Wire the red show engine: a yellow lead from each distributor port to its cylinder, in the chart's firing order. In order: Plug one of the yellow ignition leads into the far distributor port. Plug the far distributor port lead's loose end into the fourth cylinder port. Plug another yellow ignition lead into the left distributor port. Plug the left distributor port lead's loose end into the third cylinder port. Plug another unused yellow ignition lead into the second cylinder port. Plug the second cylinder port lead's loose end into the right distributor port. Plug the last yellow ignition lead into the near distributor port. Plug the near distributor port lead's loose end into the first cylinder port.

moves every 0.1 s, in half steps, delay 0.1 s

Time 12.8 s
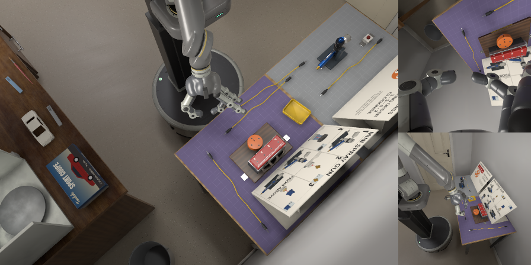C571 R482775360503589454597509523025t500473658i530620661m500522660r470620661e462656470

R506538501505458538500t500501500i500503497m500502500r500503497
R508538501507456537500i500503497m500502501r500503497
R508538501509456537500i500503497r500503497
R509538503508456535500i500506494r500506494
R509538503510456535500
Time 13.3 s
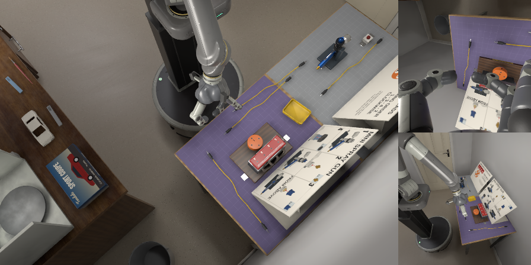C571 R484786360489590458569537562026t500474658i530617663m500523660r470617663e464658459

R509540503512458536500
R508542501512458534500e513518449
R508542501514456534500
R507542503516456534500
R509544503518456533500
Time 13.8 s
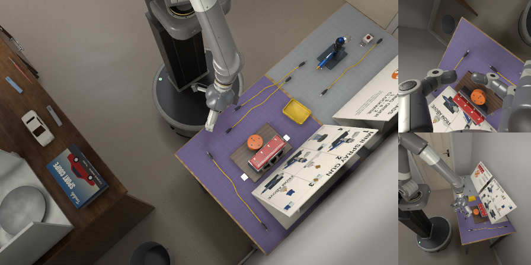C571 R486798361476589462521544588026t500474658i530619662m500523660r470619662e469662446

R511546502520458533500
R511548502520458533500
R511548502522458531500
R513552506524458530500
R515556505524458530500
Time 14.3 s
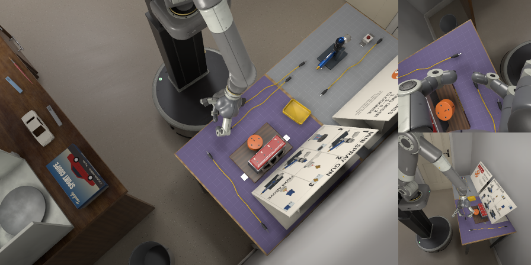C571 R489811362463587466471523593026t500474658i530619662m500523660r470619662e476671432

R520558509526458530500
R524562512528460530500
R527566516523468524500
R532566521515480514500
R532558523507490505500
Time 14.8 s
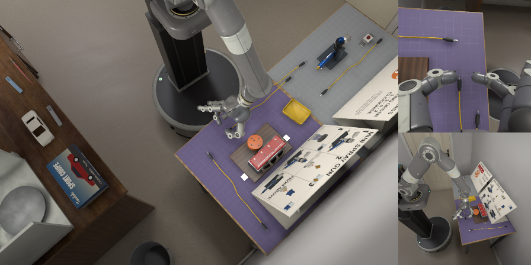C571 R495829365452583471437491577026t500474658i530619662m500523660r470619662e489685418

R526544520
R517528513
R507512505
R502502500500500500500
hold
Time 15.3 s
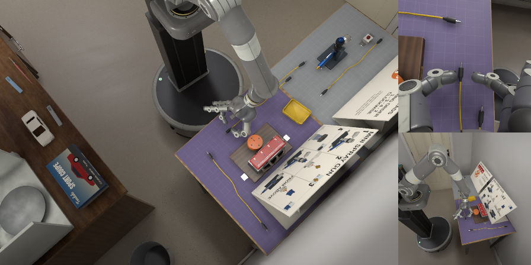C571 R500837369451582471436488576026t500474658i530619662m500523660r470619662e496692414

hold
R502512500e498510490
R504526499
R502528500
R502524500
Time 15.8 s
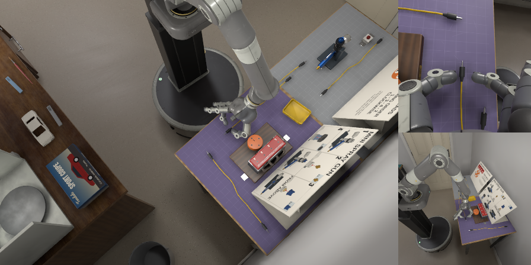C571 R501841369451582471436488576026t500474658i530619662m500523660r470619662e497695412

R500518500
R498512500
R500506500
hold
Rt500500501
hold
Rt500503501m500496500
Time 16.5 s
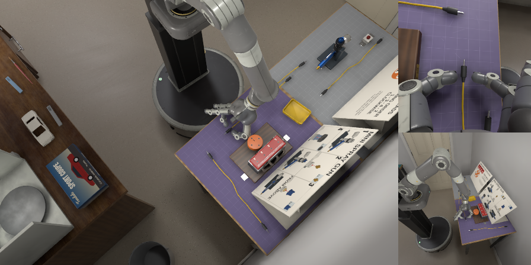C571 R501844368451582471436489576025t500475657i530619662m500523660r470619662e498698410

Rt500504501m500495500
Rt500504501m500495500
Rt500503501m500495500
Rt500503501m500495500
Rt500503501m500495500
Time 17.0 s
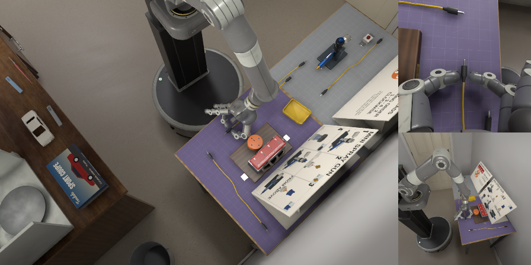C571 R501844368452582471435489576015t500479657i530619662m500518660r470619662e498698411

Rt500503500m500495500
Rt500504500m500495500
Rt500504500m500495500
Rt500504501m500495500
Rt500501499m500495497
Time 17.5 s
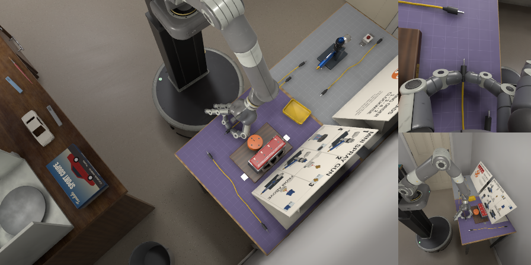C571 R501844368451582471435489576004t500483658i530619662m500511661r470619662e498698410

Rt500502498i500503497m500493495r500503497
Rt500505498i500502498m500491495r500502498
R498498500t500506498i500501499r500501499
R498494502i500502499m500490495r500502499
R500486500t500506497i500502499m500489494r500502499
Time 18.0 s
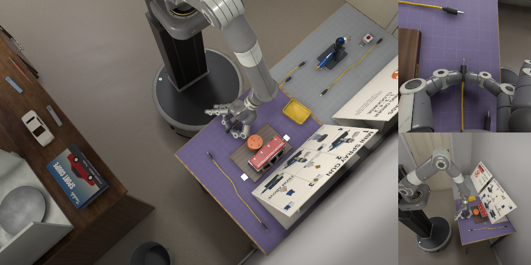C571 R501844369451582471435488575004t500483658i530616664m500510661r470616664e498698411

R500478500t500507496i500500499r500500499
R500472500i500496503m500488493r500496503
R500470500i500495504m500487492r500495504
R500480500t500508495i500497502r500497502
Ri500498501r500498501
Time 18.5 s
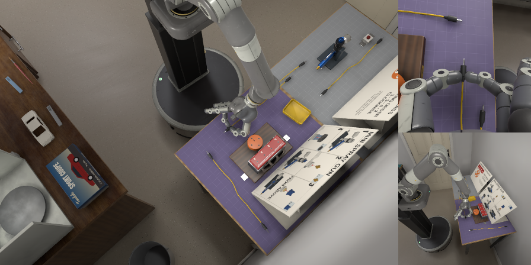C571 R501838369451582471435488575004t500483658i530611668m500510661r470611668e496693413

hold
R500500500i500496503r500496503
R496498499i500494504r500494504
R483490495i500496503r500496503
R464480490500502498500i500500499r500500499
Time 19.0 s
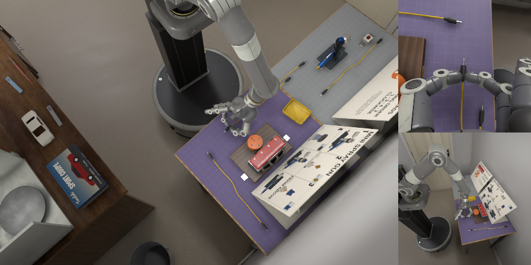C571 R500837368451582471435488575004t500483658i530605672m500510661r470605672e496693414

R442470484498516488500
R427460478496532476500
R416454474494544467500t500509495m500485491
R412452473491554459500t500510494m500483490
R416454474486556458500t500512493m500481488
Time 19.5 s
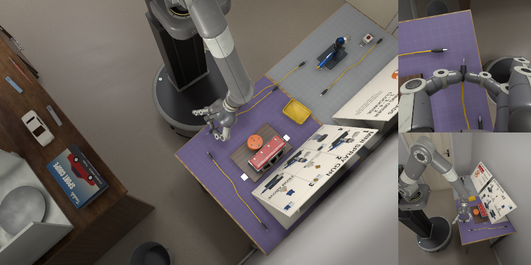C571 R482827363462590479457503590004t500483658i530602674m500510661r470602674e478682417

R428454472485552458500t500513492m500479486
R447452465484548456500t500514491m500478485
R468452459482546456500t500515491i500507496m500476484r500507496
R505462460483544458500t500516490m500476483
R543474468483540458500m500475483
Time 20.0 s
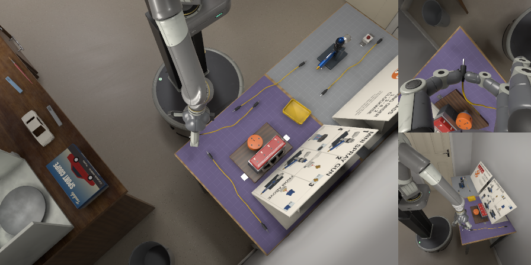C571 R468814353491597476511525596003t500483659i530603673m500510661r470603673e454671428

R562482481481536459500m500475482
R568488494479532459500t500517489m500474481
R570496504479530459500
R573500510480526457500
R575502513480522457500
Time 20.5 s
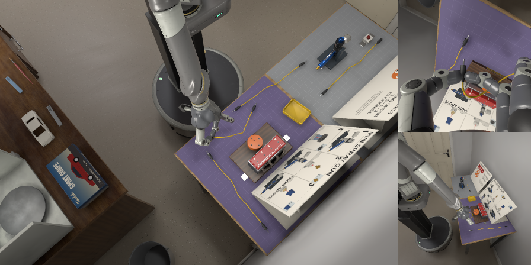C571 R486810350517589458552528581003t500483659i530607671m500510661r470607671e453669433

R576502515482520456500
R580502514483516458500
R584504514485512458500
R591508510486510456500
R598512503486506458500
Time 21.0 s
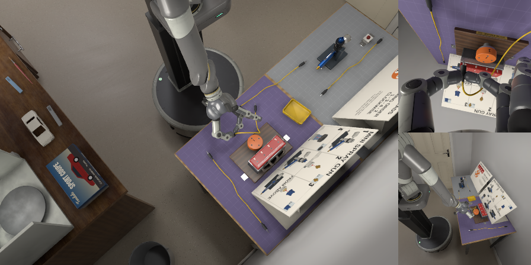C571 R508810353541569440574514566003t500483659i530607671m500510661r470607671e458671429

R592522490490502465500
R577528478494500475500
R554526474498500486500
R535520478
R518512489
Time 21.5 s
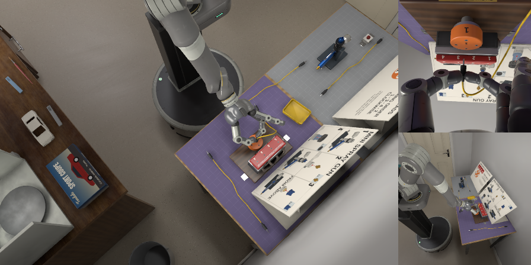C571 R528816348553555435578500563003t500483659i530607671m500510661r470607671e460685411

Rt500516490i500501499m500476483r500501499
Rt500514491m500478485
Rt500511493i500499500m500483489r500499500
Rt500509495i500502499m500486492r500502499
hold
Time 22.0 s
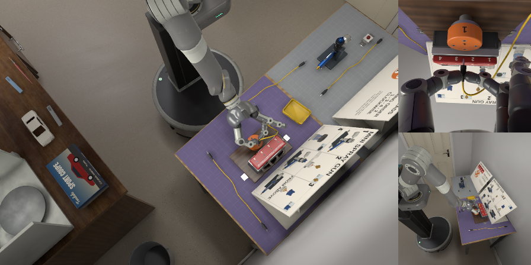C571 R529817347553554435577500564003t500483659i530602674m500510661r470602674e461687410

Ri500505496r500505496
R502500502
hold
hold
hold
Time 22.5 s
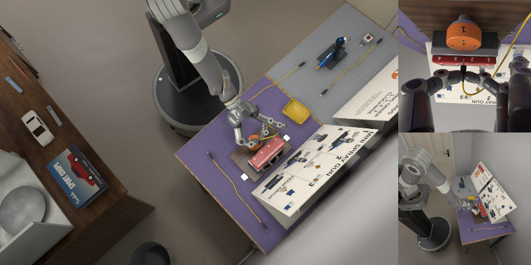C571 R530817347554555435577500564003t500483659i530601674m500510662r470601674e461687409

hold
hold
hold
hold
R502510498
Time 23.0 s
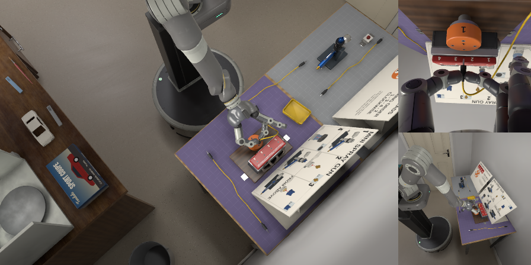C571 R530817347554555436577500564003t500483659i530601675m500510662r470601675e461687409

R502522498502500502500e497518484
R502522498
R500514498
R500512502
R500514502
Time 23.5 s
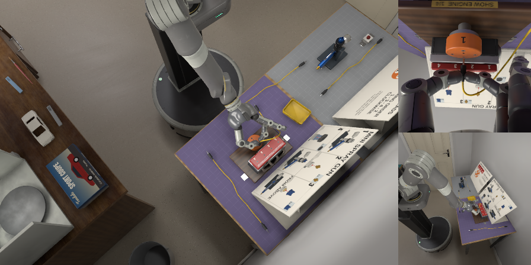C571 R530821347553556436577499564003t500483659i530601675m500510662r470601675e461690407

R500516500
R498514500t500510494i500507496m500485491r500507496
R498512500t500511493m500483489
R500506500t500513492m500480487
Rt500514491m500478486
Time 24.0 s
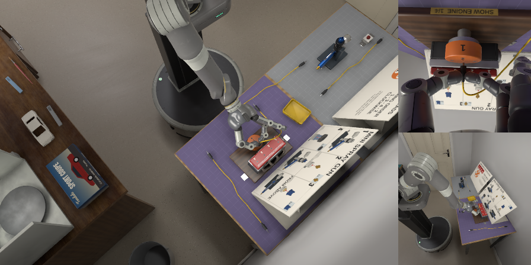C571 R530824347553555436577500564003t500483659i530605672m500510661r470605672e462693404

Rt500516489m500476483
Rt500513492m500480487
R500502500t500504497i500501500m500493496r500501500
Rt500499500i500499500m500501500r500499500
R500500500t500498500m500502500
Rt500496500i500499501m500504500r500499501
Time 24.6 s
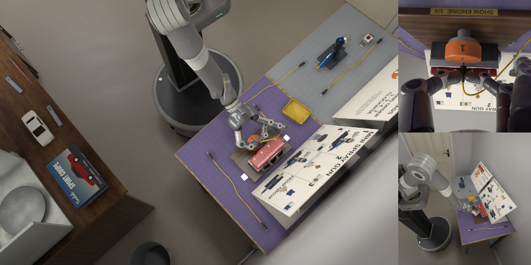C571 R530824347553555436577500564004t500483659i530606671m500510661r470606671e462693405

R504494497t500495500i500497502m500505500r500498502
R505490495t500495500i500509494m500508500r500509494
R505492491498500500500t500499499i500514489m500506499
R506494491i500515489r500516488
R505498493i500510492m500501499
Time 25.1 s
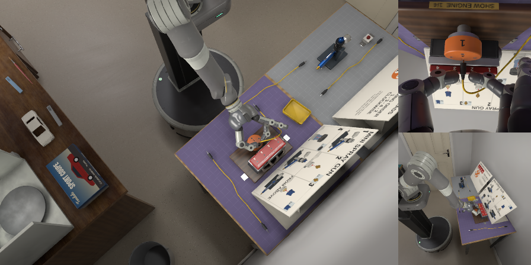C571 R531822346553555436577500564017t500478658i530612667m500518661r470611668e462692405

Ri500507494r500507494
Rr500505496
Ri500504496
Rt500504500i500504497m500496500r500502498
Rt500505500m500495500
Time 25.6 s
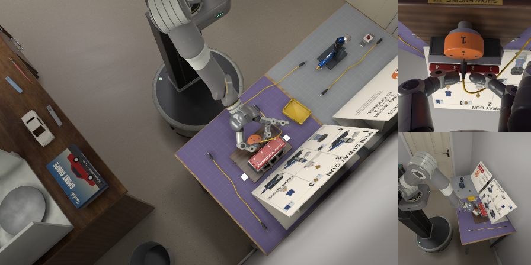C571 R531822345553555436577500564016t500479657i530621660m500519660r470623658e463692405

Rm500495500
Rt500504500m500495500
Rm500495500
Rt500498500m500495500
Rt500499500m500499499
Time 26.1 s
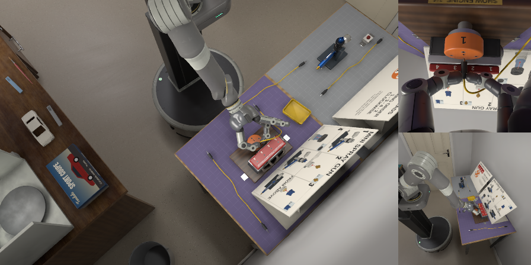C571 R531822345553555436577500564004t500484658i530624657m500512661r470622660e463692405

Rt500505497i500497503m500491494r500501499
Rt500512493i500493506m500483488r500498502
Rt500516491i500493506m500477485r500494505
Ri500492506r500492506
Ri500492506r500491506
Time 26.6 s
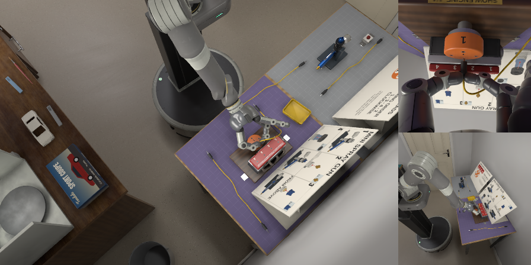C571 R531822345553555436577500564000t500486656i530618663m500509658r470618663e463692405

Rt500514492i500492506r500493505
Rt500513493i500492505m500480487r500492505
R500502500t500510495i500492505m500484491r500492505
R500506500t500507497i500492505m500488494r500492505
R500510500t500509495i500492505m500486492r500494503
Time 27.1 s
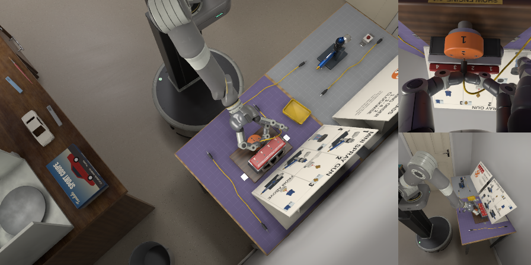C571 R531822345553555436577500564000t500486657i530606671m500509659r470604672e463692405

R500514500t500511494i500494503m500483490
R500518500t500512493i500498501m500481488
R500520502t500513493i500499500m500479487r500497501
R500520500t500515492i500498500m500477485r500497501
Rr500497501
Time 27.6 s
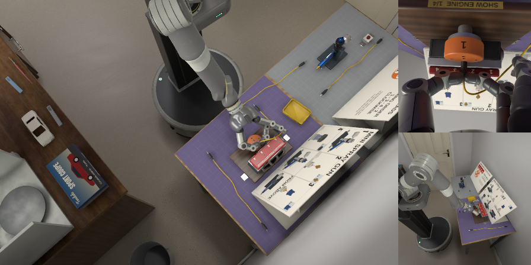C571 R531824345553555435577500564000t500486657i530599675m500509659r470598675e463693404

Ri500497501r500497501
R500510502i500497501
R500504502502500500500
hold
hold
